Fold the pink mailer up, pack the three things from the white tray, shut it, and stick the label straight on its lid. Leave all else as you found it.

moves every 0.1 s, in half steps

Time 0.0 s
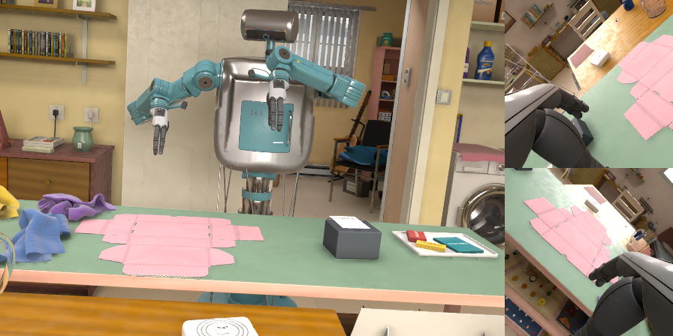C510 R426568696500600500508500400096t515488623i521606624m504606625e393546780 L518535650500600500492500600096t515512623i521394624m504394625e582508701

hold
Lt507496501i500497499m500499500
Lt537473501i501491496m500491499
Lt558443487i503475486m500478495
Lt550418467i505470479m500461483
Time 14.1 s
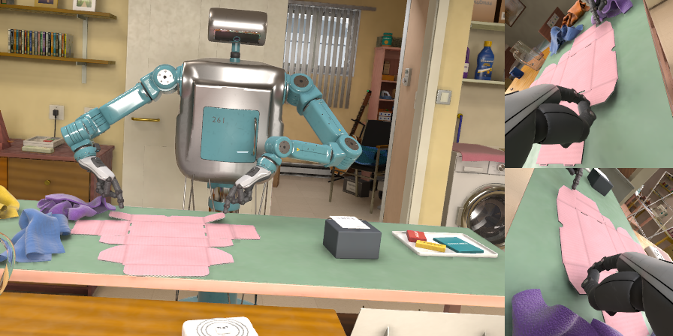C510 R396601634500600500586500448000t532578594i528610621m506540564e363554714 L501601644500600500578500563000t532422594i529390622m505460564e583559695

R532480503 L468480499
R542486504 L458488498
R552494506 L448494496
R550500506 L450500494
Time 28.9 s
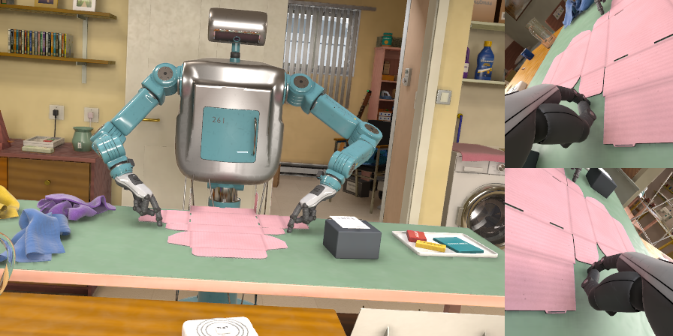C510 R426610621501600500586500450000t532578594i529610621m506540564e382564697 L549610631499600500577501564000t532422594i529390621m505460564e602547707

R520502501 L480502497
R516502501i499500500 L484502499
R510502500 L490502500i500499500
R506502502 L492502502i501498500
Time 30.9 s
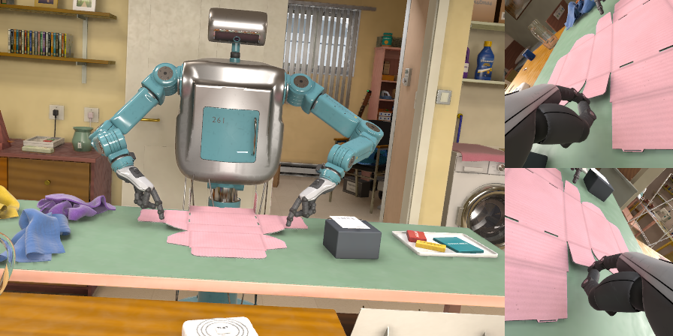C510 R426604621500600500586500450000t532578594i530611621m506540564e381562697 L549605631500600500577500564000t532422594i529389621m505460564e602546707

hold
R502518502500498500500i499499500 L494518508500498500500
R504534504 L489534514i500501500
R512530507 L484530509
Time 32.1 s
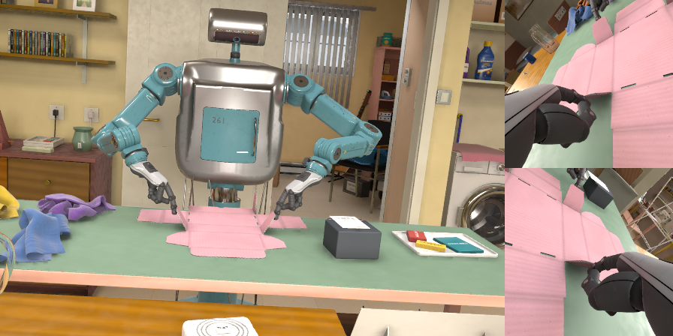C510 R437600622501600500587499450000t532578594i529610621m506540564e384564695 L537600632500600500576500565000t532422594i528391622m505460564e600547703

R556494507i501503499 L446494496
R552500504i501501500 L448500494
R544504504i500501500 L456504494
R536512504 L462512496
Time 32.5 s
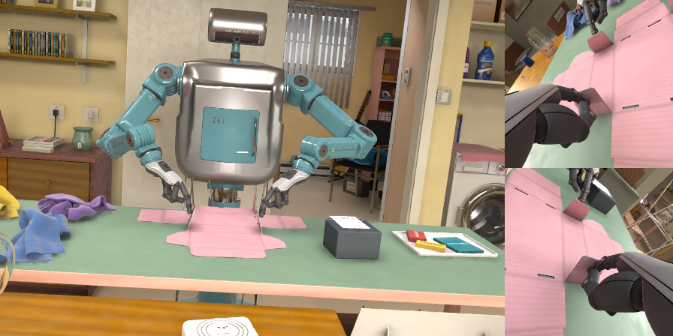C510 R447599623500600500587500450000t532578594i530610621m506540564e389565692 L527600631500600500576500565000t532422594i529390621m505460564e595550698

R534520504i500501500 L466520498
R530526503 L470526499
R524528501 L476528497
R518530501 L482530499i500499500
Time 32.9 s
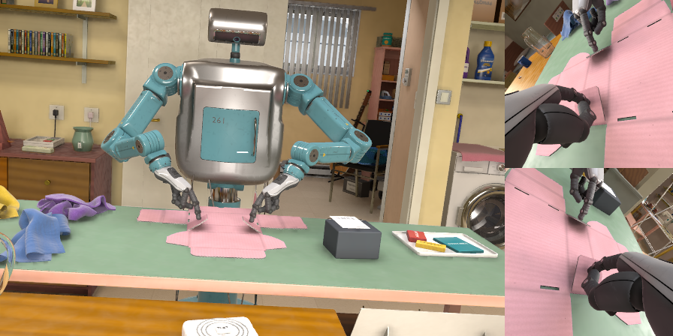C510 R453604624500600500587500450000t532578594i529611621m506540564e393567692 L521604630500600501576500565000t532422594i529389621m505460564e590553696

R512530501 L488528499
R506520502 L494518500
R502504502 L498504500i500501501
R492486500 L508486500
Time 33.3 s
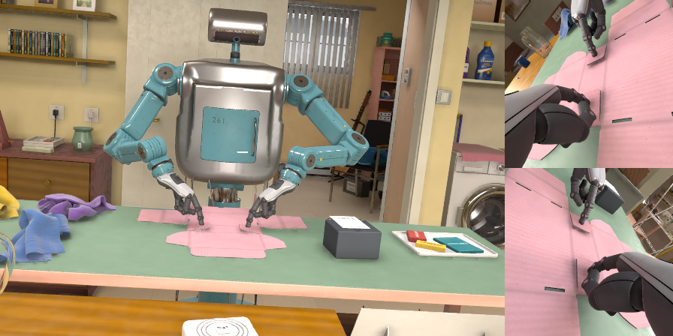C510 R455608624501600500587499450000t532578594i529611621m506540564e394569693 L519608630500600500576500565000t532422594i529389621m505460564e588555696

R480468497 L520468501
R464458496i500499500 L536458502
R450462496i499499500 L548462504
R442476493i499499500 L558476507
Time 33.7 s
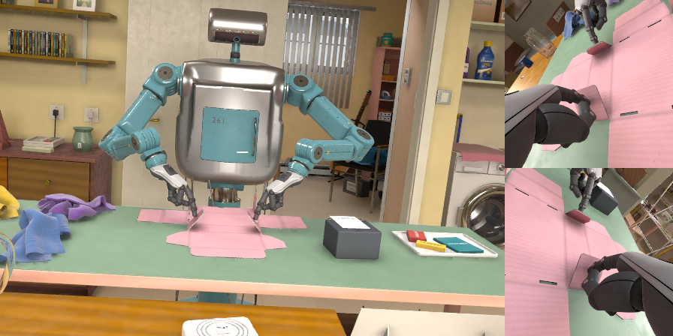C510 R448601623500600500587500450000t532578594i529611621m506540564e389566692 L526601631500600500576500565000t532422594i529389622m505460564e594551698

R438488495 L562490507
R442496505 L557498517
R443498517 L553498528i500501500
R435500531 L558500543
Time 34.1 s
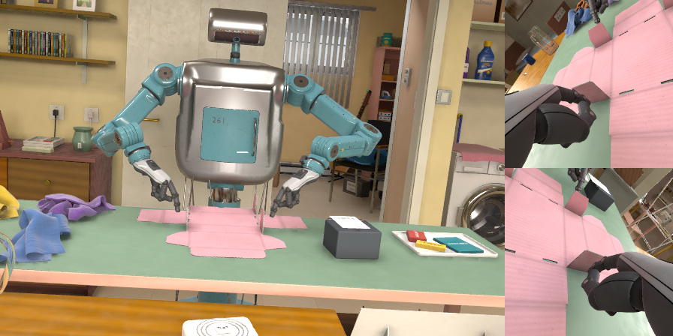C510 R436599624500600500587500450000t532578594i528610621m506540564e382563696 L538599634500600500576500565000t532422594i529390622m505460564e601546705

R424502539 L568502553
R418506546 L571506561
R418510550e449482566 L571510565
R420512552 L569512567
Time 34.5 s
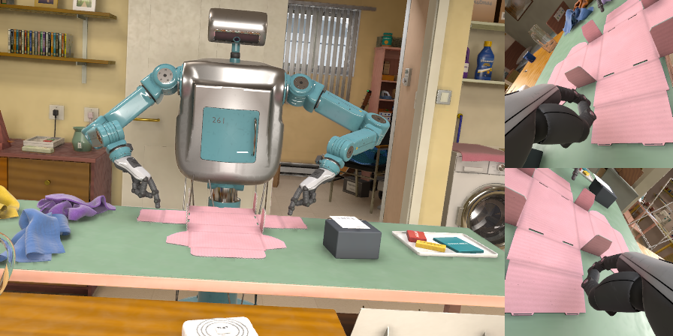C510 R420600634500600500587499450000t532578594i528610621m506540564e370560708 L552600647500600500576500565000t532422594i529390622m505460564e611538718

R424512551 L567512563
R434512543 L558512555
R448510534 L544508542
R471504519 L525504523
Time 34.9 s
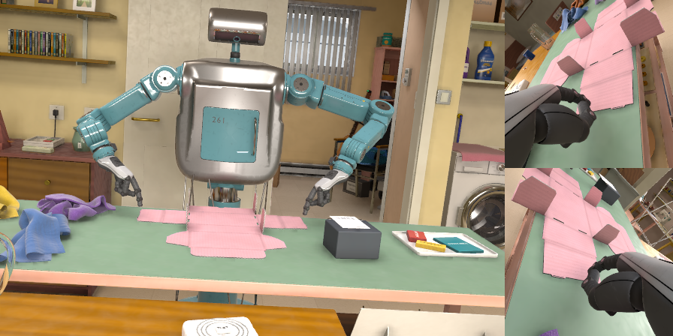C510 R406602643501600500587499450000t532578594i528610621m506540564e362554720 L564602658500600500576500565000t532422594i529390622m505460564e616527729

hold
L500502500
hold
hold
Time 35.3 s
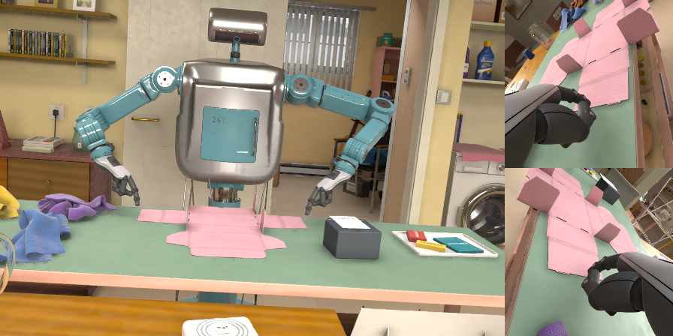C510 R405602644500600500587500450000t532578594i528610621m506540564e362554721 L565603659500600500576500565000t532422594i529390622m505460564e617526730

hold
R492504500 L508504500
R484510499 L514508501
R482516501 L514516503
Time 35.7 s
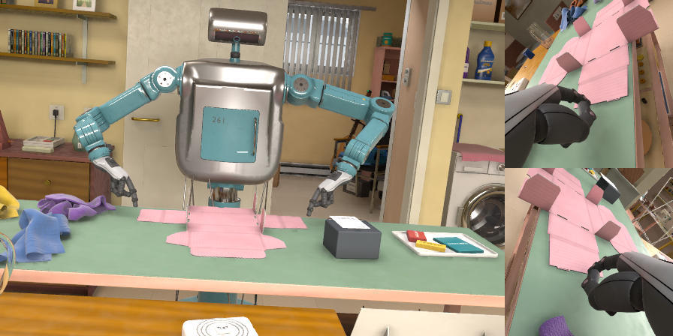C510 R403603643500600500587500450000t532578594i528610621m506540564e362554721 L567604659500600500576500565000t532422594i529390622m505460564e617526730

R486522501 L508522502
R494524500 L502524502
R498522500 L500522500
R500520500 L500520498
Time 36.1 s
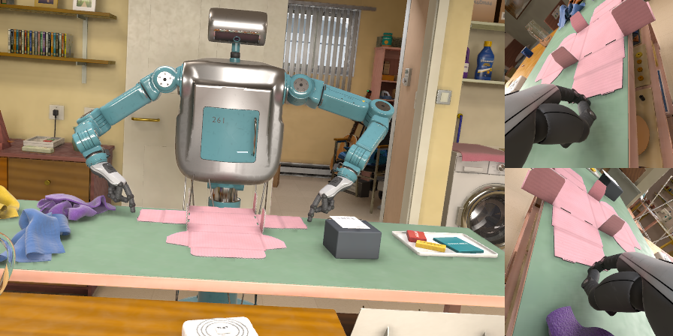C510 R402608644500600500587500450000t532578594i528610621m506540564e362555722 L567608659500600500576500565000t532422594i529390622m505460564e616528730

R502518500 L498518498
R512512501 L490510500
R520504501 L480504499
R524502503 L476504499500500500500
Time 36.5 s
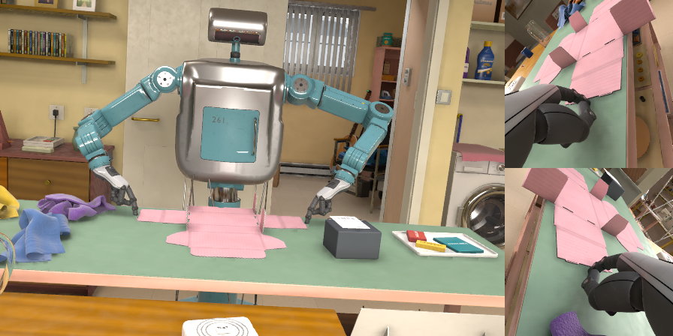C510 R404610644500600500587500450000t532578594i528610621m506540564e363556721 L565610659500600500576500565000t532422594i529390622m505460564e616530729

R520502501 L480502499
R512500501i501499501 L488502499
R508500502 L492500500i501498499
R504494502i503504499 L494494502
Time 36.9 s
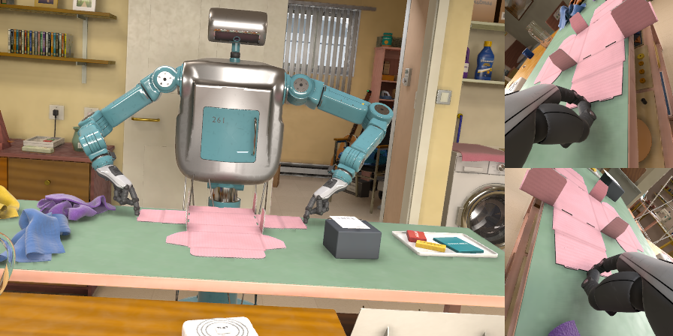C510 R406609644501600500587499450000t532578594i527605623m506540564e364557721 L563609659499600500576501565000t532422594i527394623m505460564e615531729

R504484502i503504499 L496484502i502496498
R504474502i503504499 L494474500i502494498
R508468500i503506497 L492468498i503493497
R512468501i503508496 L486468499i503493497
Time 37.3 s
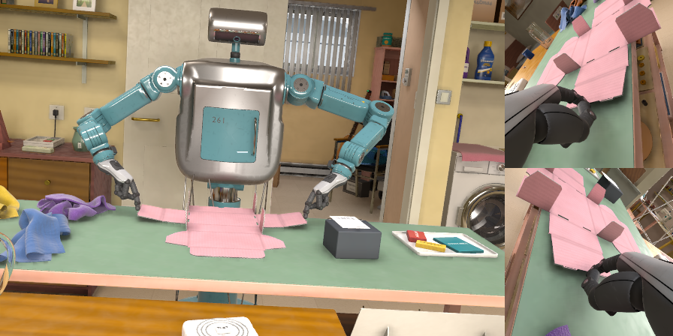C510 R407604644500600500587500450000t532578594i528604624m506540564e363555721 L562604659500600500576500565000t532422594i527395623m505460564e616529729

R516468503 L484468499i503492497
R520470503i503508497 L478470499
R524474503i504510496 L474472499i504491497
R528480503i505512496 L472478497i505490496
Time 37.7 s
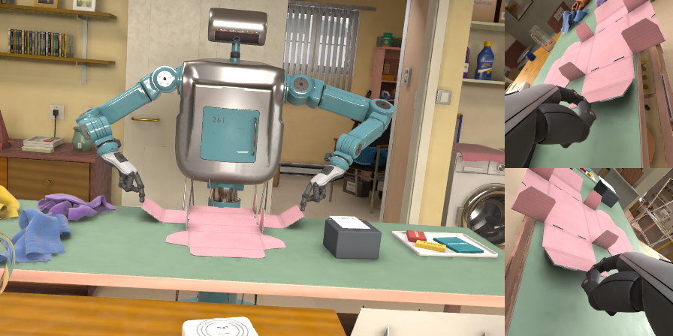C510 R410598644500600500586500450000t532578594i527604623m506540564e362554720 L559598658500600500576500565000t532422594i527396623m505460564e616527729

R530486503i505513495 L470484497i505489495
R532492503i505514495 L468492499i505488495
R530498503 L468498499i505486495
R518498501i502506497 L480498497i503492497
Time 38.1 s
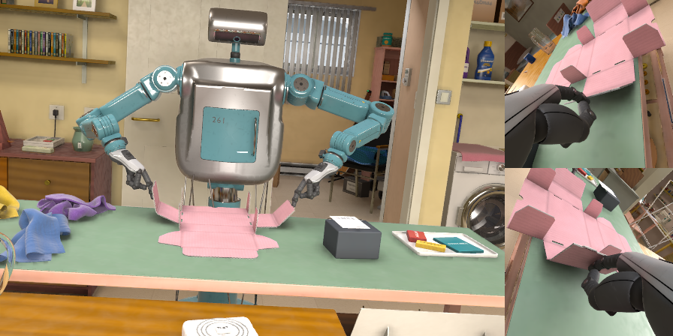C510 R415596645500600500587500450000t532578594i531615619m506540564e363555718 L554597658500600500576500565000t532422594i531387619m505460564e616529727

R506500502 L492498500i502492496
R488504499i501502499 L512506503i502493497
R470508497i500502499 L528510503i501496499
R458506496i500502499 L540508504i500499500
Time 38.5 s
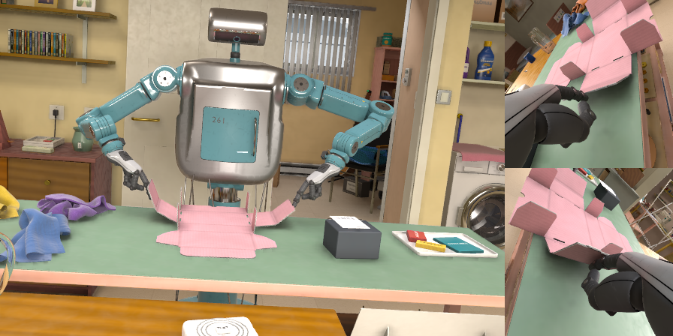C510 R412598644500600500587500450000t532578594i531617618m506540564e362554719 L557598658500600500576500565000t532422594i532381617m505460564e616528728

R458502496i499499500 L542500504
R462490496 L538490504i499503501
R468480497i498494503 L530480503i498507503
R482484499i499498501 L518484501i498507503
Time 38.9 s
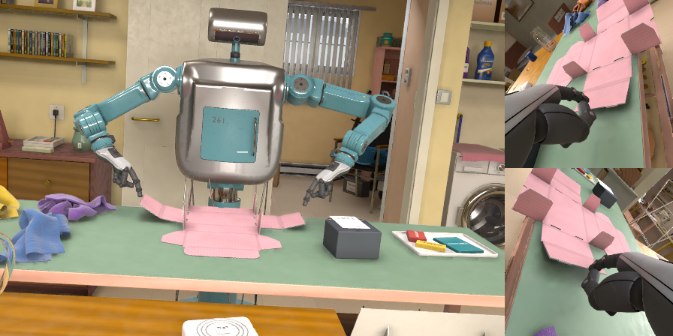C510 R405595644500600500587500450000t532578594i530614620m506540564e360551720 L564595659500600500576500565000t532422594i530386620m505460564e617523731

R494494500i499495502 Li498505502
L502500500
hold
Li500501500
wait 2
Lt500507508i499500501m500501504
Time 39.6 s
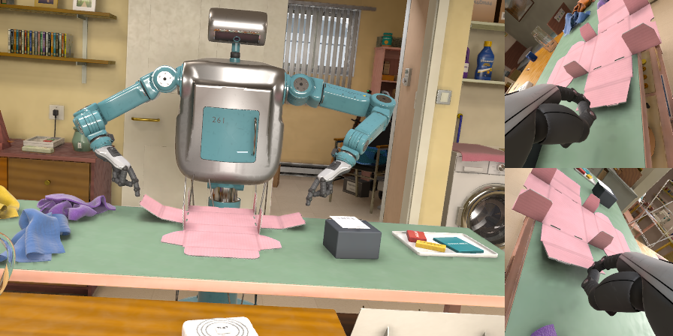C510 R404595644500600500587500450000t532578594i529610621m506540564e359550720 L565595659500600500576500565000t532422594i529390621m505460564e618522731

Lt498527524i496501502m500500522
Lt490564532i494503503m499474553
Lt487575522i494504502m499441555
Lt487556508
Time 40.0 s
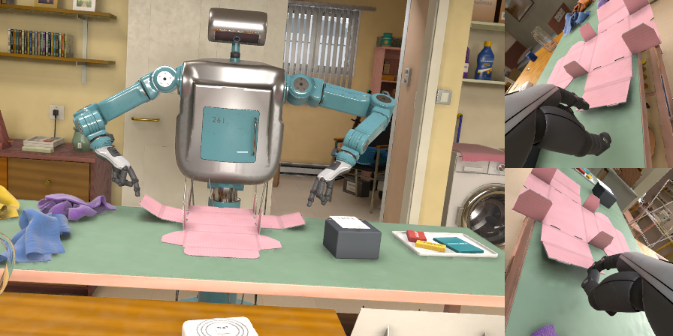C510 R404595644500600500587500450000t532578594i529610621m506540564e359550720 L565595659500600500576500565044t525475627i523392623m505439616e618522731

Lt490536497m500462510
Lt494518496m500481500
Lm500489499
hold
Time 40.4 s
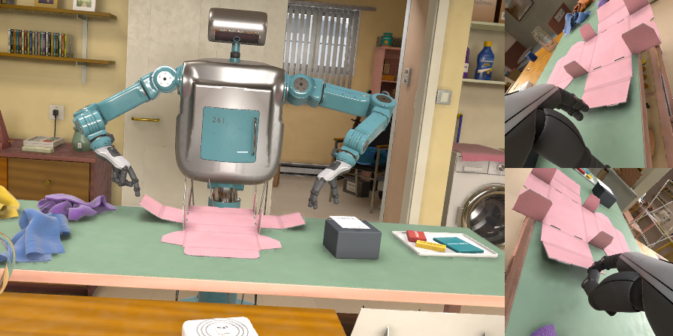C510 R404595644500600500587500450000t532578594i529610621m506540564e359550720 L565595659500600500576500565096t515511624i522394624m504397625e618522731

Lm500497500
Rt500496505i499499501m500500502
Rt498478520i496498502m500498517
Rt492445532i494497503m499519549
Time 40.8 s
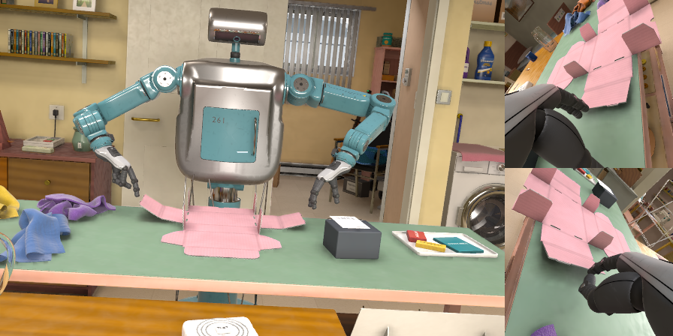C510 R404595644500600500587500450000t532567607i527609622m506538575e359550720 L565595659500600500576500565096t515512623i522394624m504394625e618522731

Rt487420524i493496503m499549557
Rt486433510m499561542
Rt489458497i498498501m499544514
Rt494482496m500525500
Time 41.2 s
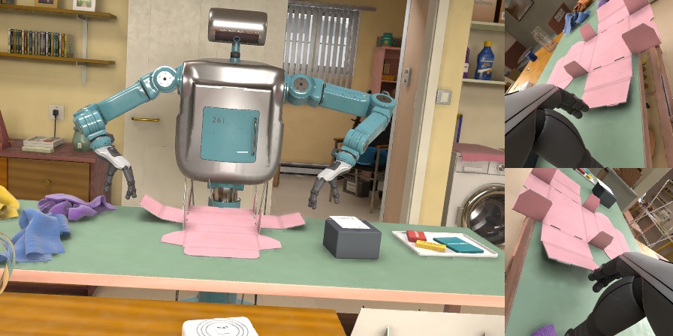C510 R404595644500600500587500450093t517492624i521605624m504596626e359550720 L565595659500600500576500565096t515512623i522394624m504394625e618522731

Rm500513499
Rm500508499
Rt500503501i500496501m500498500 Lt500499500i500505501m500502500
R504492502500498502500t500509501i500490501m500490499 L494490500500502500500t500493501i500512501m500507500
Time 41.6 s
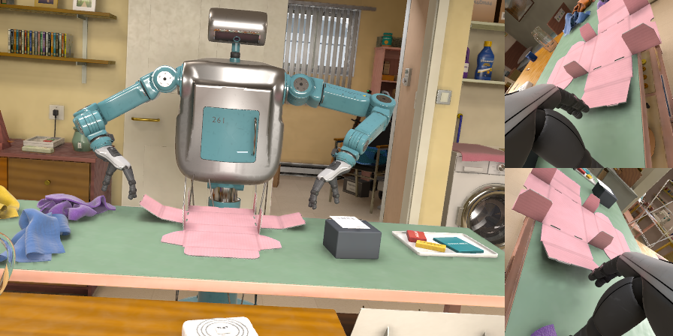C510 R404595644500600500587500450096t515490624i521603625m504604625e359550720 L565595659500600500576500565096t515511623i521397625m504395625e618522731

R510482506498494502500t500514501i500485501m500488500 L486476497500506500500t500488501i500516501m500512500
R518472511496490502500t500513500i500488500m500488500 L474464495500510500500t500485501i500513500m500512500
R523468515496488502500t500511500i500489500m500488500 L462460494500512500500t500487500i500506500m500512500
R533468518494486502500t500512500i500488500m500488500 L448468492500514500500t500495500i500506500m500511500e493520472
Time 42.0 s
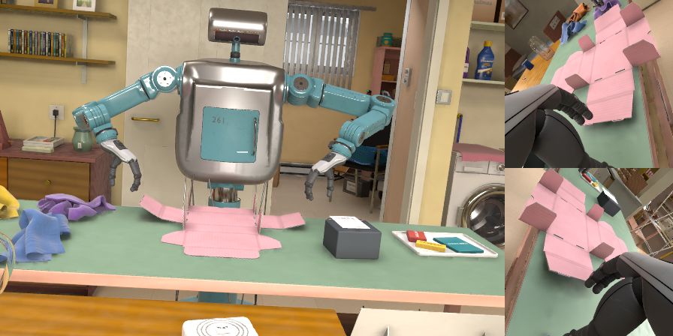C510 R408589646499600497590500457067t515506624i521587625m504588625e358548720 L559588658500600500581500559069t515495624i521412625m504410625e617523729

R543474520494484502500t500514500i500488500m500488500 L434480489500514500500t500494500m500505500
R551484522494482502500t500512500i500488500m500488500 L429490487500514498500t500497500i500502500m499500500
R555492525494482502500t500510500i500488500m500488500 L426496489502514498500t500490500i500505500m500501500
R557496525494484502500t500509500i500489500m500488500 L426498489500514500500t500499500i500501500m500501500
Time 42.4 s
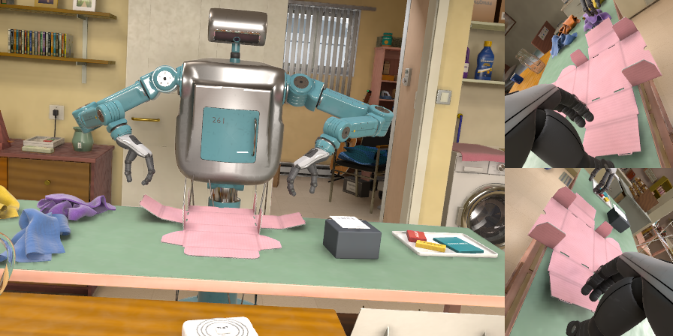C510 R419586651497600492595500468037t515520625i521571626m504573625e359549719 L544586656501600501586499550059t515489624i521417625m504413625e614532720

R557498525494484502500t500509500i500494500m500495500 L427498487500514500500m500503500
R555498525492484502500t500503500i500497500m500495500 L427498487500516500500t500503500i500498500
R555498525492484502500t500503500m500498500 L427498487500516500500t500501500
R555498525494484500500t500503499i500496499m500497499e523526489 L426498489500514500500
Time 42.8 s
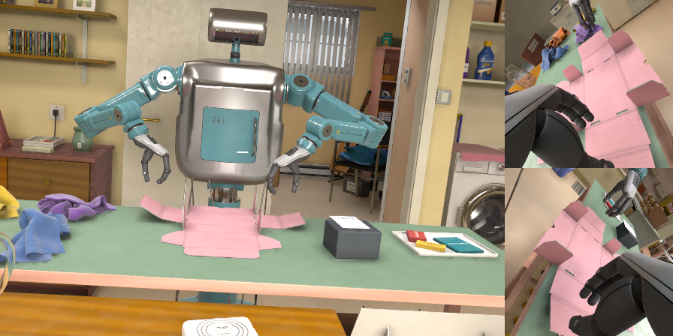C510 R431585656497599487598500479026t515526625i521567626m504567625e362552716 L528585653501600501591499540060t515491624i521416625m504415625e606541708

R555498525494482500500t500501500i500499500m500499500 L426498489500514500500
R557498527494482500500t500501500 L427498487500514500500
R555498525494484502500i500502500 L426500489500514500500
R555498525492484502500i500501500 L427500487500514500500
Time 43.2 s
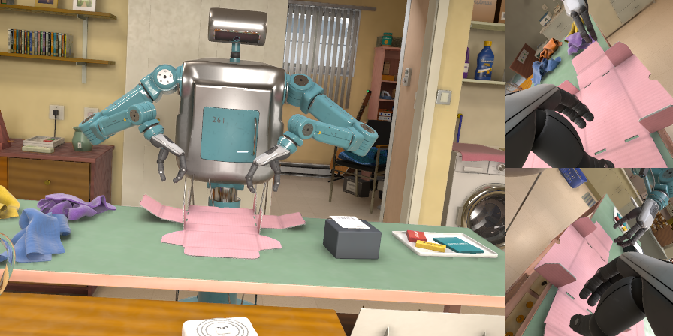C510 R442585661498598482600500491024t515527624i521566625m504566625e367558713 L513585650502600501595498531060t515491624i521416625m504416625e595547697

R555498525492484500500 L426500489500516500500
R551498524494484500500 L430514489500516500500
R547498520496486500500 L438532489500516500500
R539500518496488500500 L452548490498516500500
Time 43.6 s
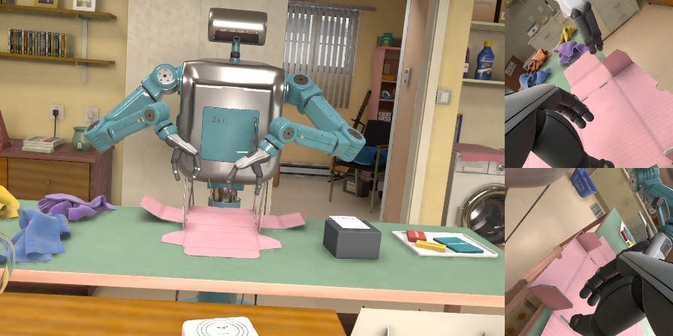C510 R453585665500597477600501502024t515527624i521566625m504566625e373562709 L499590648502600501598498520060t515491624i521416625m504416625e583551688

R531500515496492498500 L464560492498516502500
R520512511498494498500 L474562495500514502500
R508528506 L480560495500512500500
R500538504500500500500 L486550497500508500500
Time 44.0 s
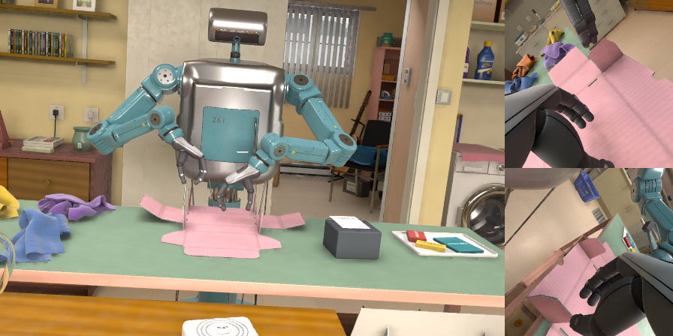C510 R456588667502597476600500506024t515527624i521566625m504566625e375565709 L494602647502600501599498510060t515491624i521416625m504416625e576555687

R498542504 L492542500500504500500
R500540504 L498534500
R500540502 L500530500
R500528502 L500520500
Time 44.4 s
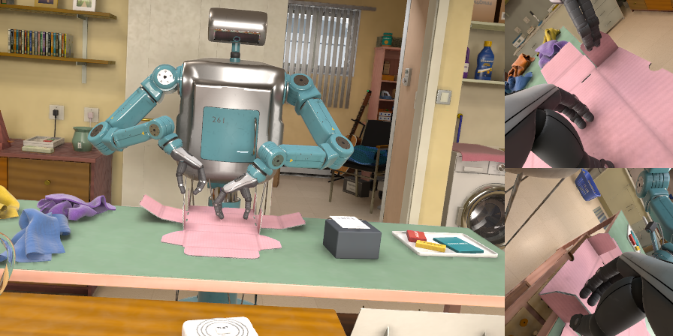C510 R456596668501597476600500505024t515527624i521566625m504566625e375566714 L493607646501600500600499509059t515491624i521417625m504417625e574558688

hold
L504516500m500498501
hold
Li499498501m500497501
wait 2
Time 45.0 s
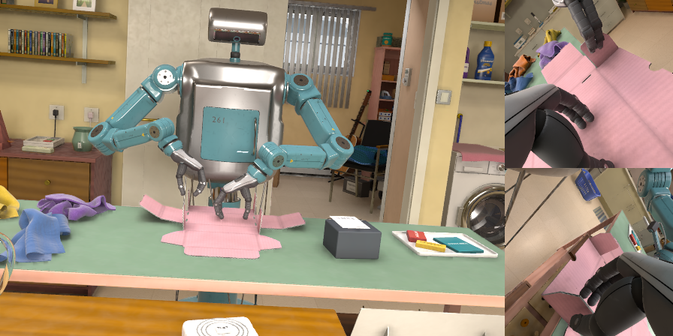C510 R456597668501597476600500505024t515527624i521566625m504566625e375566714 L493607646500600500600500509059t515491624i521417625m504417625e574558688

R500500496 L504516502500500496500i499497500m500496501
hold
hold
hold
Rt500505500i500495500m500496500
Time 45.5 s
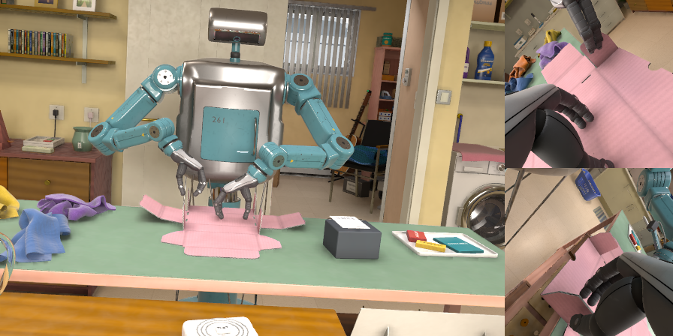C510 R456597668501597476600500505024t515527624i521566625m504566625e375566714 L493607646500600500600500509059t515490624i521416625m504416625e574558688

Rm500495500
Rt500505500i500495500m500495500 Lt500501500m500496501
Rt500505500i500494500m500495500
Rt500504500i500495500m500495500 Li500497500
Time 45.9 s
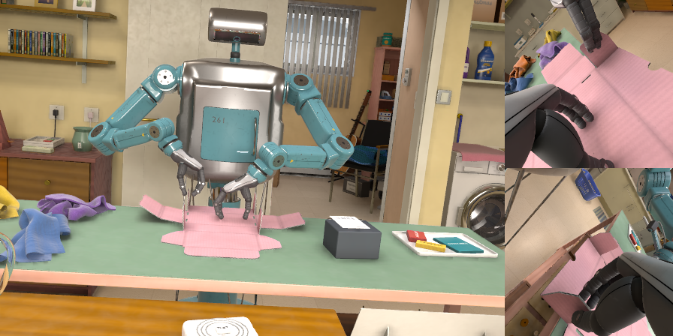C510 R456597668501597476600500505013t515533624i521560626m504560625e375566714 L493607646500600499600500509059t515490624i521416625m504416625e574558688

Rt500505500i500494500m500495500
Rt500505500i500494500m500495500
Rt500505500i500494500m500495500 Lt499502500
Rt500505500m500495500
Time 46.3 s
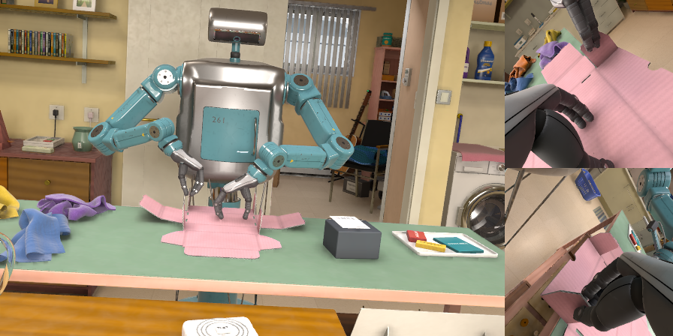C510 R456597668501597476600500505001t515538625i521554626m504554626e375566714 L493607646500600499600500509059t515490624i521416625m504416625e574558688

Rt500504498i500496498m500499499
Rt502517493i499489495m500496497
Rt503528486i498482491m500492495
Rt504532483i497479489m500490494
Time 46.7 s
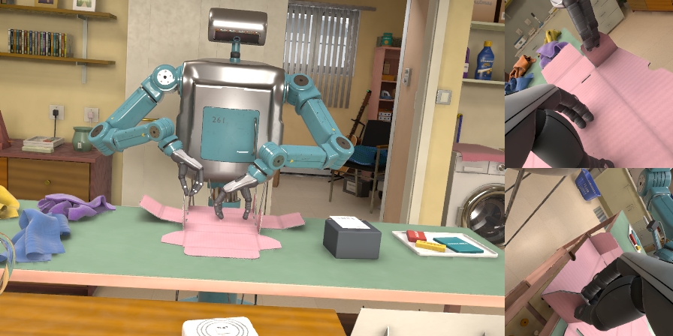C510 R456597668501597476600500505000t515540624i522552625m504553625e375566714 L493607646500600499600500509059t515490624i521416625m504416625e575558688

Rt504530484 Lt499503500m500496501
R500498498t504530485i498478489
Rm502490495
Lm500495501
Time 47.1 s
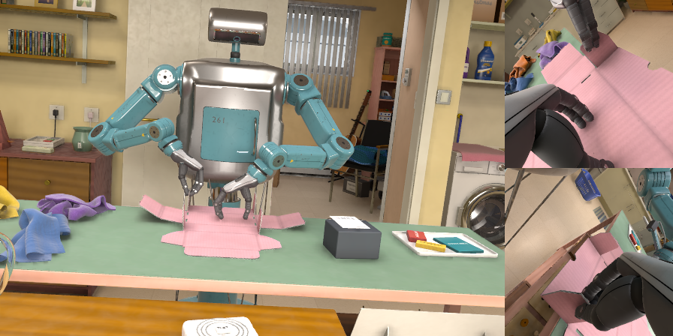C510 R456597668501597476600500505000t515541624i520552625m505553625e375566714 L493607646500600499600500509060t515491624i521416625m504416625e575558688

Lm500495502
R500498496502500500500
R500496490508500500500
R499494484516500501500
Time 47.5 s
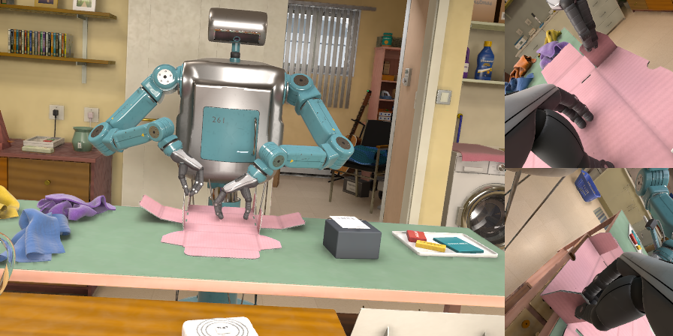C510 R456597667501598480600500505000t515541624i520552625m506553625e375566713 L493607646500600499600500509062t515492624i521415625m504416625e575558688

R499492476522500501500e524504459
R501492468528500501500e530504451 L504516502e498498496
R504492462532500501500
R504494460534500504500 Lt500501500i500501500
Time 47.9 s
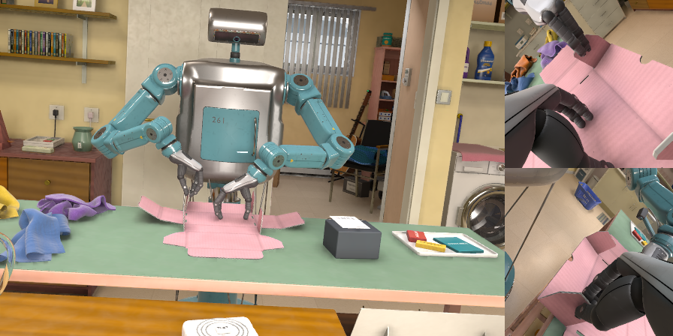C510 R456596662500600501600500505000t515540624i520552625m506553625e381567704 L493607646500600499600500509064t515492624i521413625m503414625e575558688

R502498460534500504500 Lt500497500m501500501
R502502458534500502500 Lt501492500i500505500m501503500
R504508458530500501500i499479489m499489493 Lt501487499i500508500m501506499
R504514462526500501500 Lt501486499i500508500
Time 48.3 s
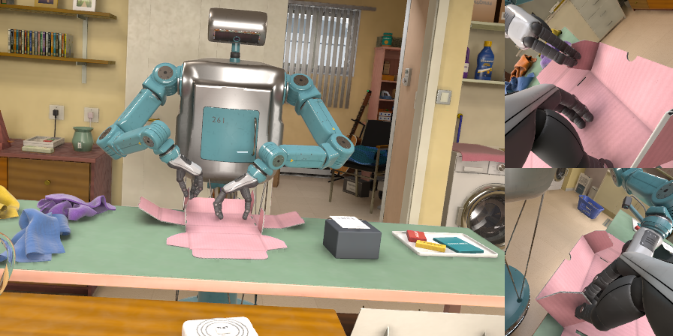C510 R457596655499597524600500506000t515541624i520551625m506554625e388565693 L493607646500600499600500509055t515487624i520416625m503417625e575558688

R502520466520502501500 Lt501491500m501504500
R501526468516502503500 Lt501499500i501505500m501500500
R499532470514500503500 Lt500503500i501503500
R499536474512500503500 Lt500505500i501502500m500498500
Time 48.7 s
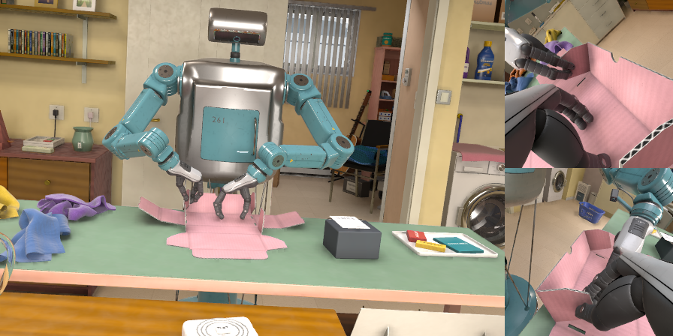C510 R457598649499593536600499506000t515541623i521551625m505555625e395564686 L493607646500600499600500509050t515482624i520417625m504418625e575558687

R499540480510500502500 Li501501500
R497538488508500502500t505529485m500486492 Lt500506501
R496536494506500502500 Lm500499501
R496532500 Lt500506501i501500501
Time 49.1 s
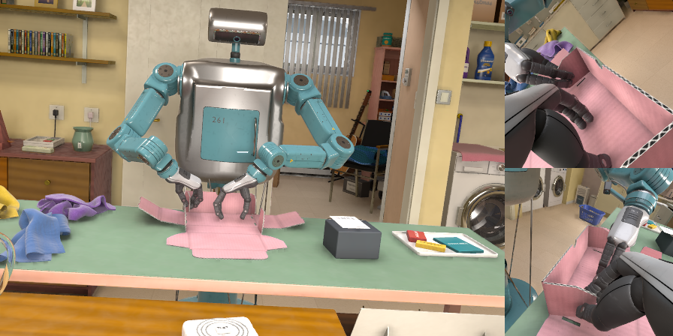C510 R458601646499591541600499505000t514542623i521551625m508555626e399563683 L493607646500600500600500509051t515483624i520417625m504418625e574558687

hold
R496522508t505529485m497488494 Lt500506500i501500500m500498500
Lt500505500
hold
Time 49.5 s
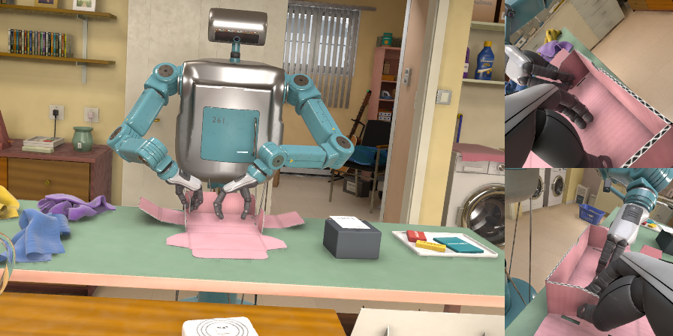C510 R458602646499591540600499505000t513542623i520551625m505556626e400563682 L493607646500600499600500509053t515485624i521416625m504417625e575558687

hold
Rt506525488i499482491m500488494
Rt502511496i500492497m500495498
Rt500499500i500501500m501500500
Rm501501500
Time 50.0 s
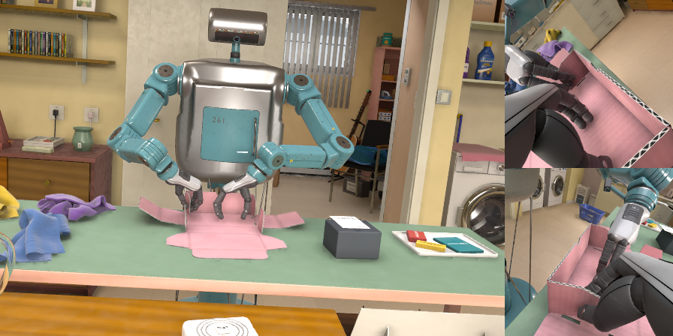C510 R458603646499591540600499506000t512541623i521552625m504557626e400563683 L493607646500600500600500509053t515485624i521416625m504417625e574558687

Rt501498500i499502500m500502500
R498508502t501498500i500502500m500502500
Rt500496500i500504500m500505500
Rt501489501i500511500m500509499
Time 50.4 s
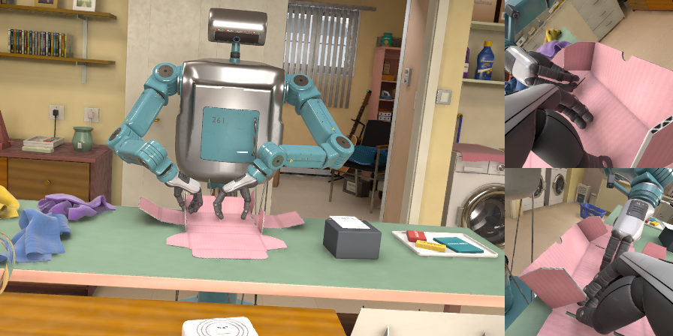C510 R457604647498591540600500506004t513538623i520555625m505559626e399563683 L493607646500600499600500509053t515485624i521416625m504417625e575558687

Rt502490501i500511500
hold
Ri501504500m499501500
Rt501498500
